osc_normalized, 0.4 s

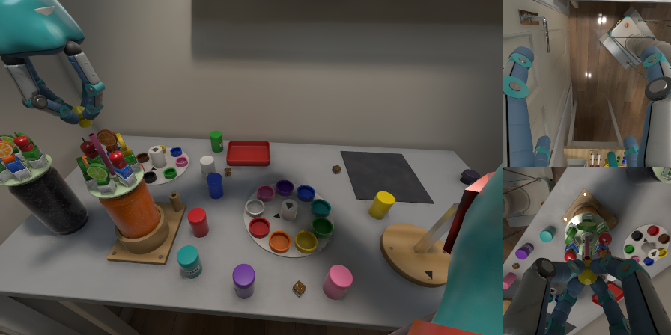R 490 -69 307, 1 -1 -100, 64 -77 1, 12, tips 0 -12 122, 13 0 122, 0 13 122, -13 0 122. L 389 266 595, 0 0 -100, 0 -100 0, 126, tips 0 73 123, 73 0 123, 0 -73 123, -73 0 123. Base. Head -42 42. Camera 138 -56 452, 55 -50 -67, -67 -74 0

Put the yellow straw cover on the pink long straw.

[0.002, 0.006, -0.030, -0.005, 0.005, 0.000, 1.00, 0.000, 0.000, 0.000, 0.000, 0.000, 0.000, 0.000, 0.000, 0.000, 0.000, 0.000, 0.000, 0.000, 0.000, 0.000, 0.000, 0.000, 0.000, -1.00, 0.000, 0.000, 0.000, 0.000, 0.000, 0.000, 0.000, 0.000, 0.000, 0.000, 0.000, 0.000, 0.000, 0.000, 0.000, 0.000, 0.000]
